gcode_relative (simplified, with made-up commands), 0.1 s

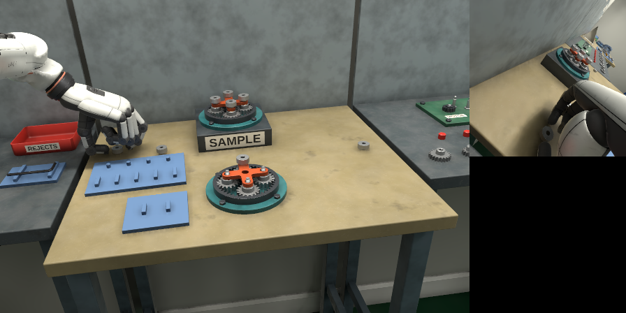R 806 -4 852, 1 -2 -100, 25 -97 3, 20, tips 24 37 154, 24 96 156, 9 62 105, -14 57 94, -30 56 84. Base. Camera -70 -291 1289, 88 1 -47, -2 -100 -6

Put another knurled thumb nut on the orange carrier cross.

G91 G1 X-0.1 Y-0.1 Z-0.8 A0.0 B0.0 C0.0 S20.4
